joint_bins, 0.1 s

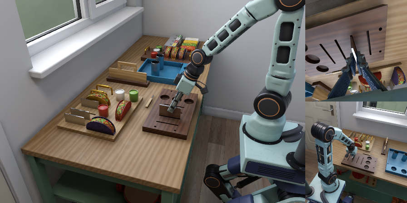R joints 22 1 7 140 16 18 -28, 409 -73 82, 37 -1 -93, 2 100 0, 4. Torso joints 221. Base. Camera 256 840 707, 22 -81 -54, -96 -27 2

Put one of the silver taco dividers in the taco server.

128 129 128 129 129 126 127 0 128 128 128 128
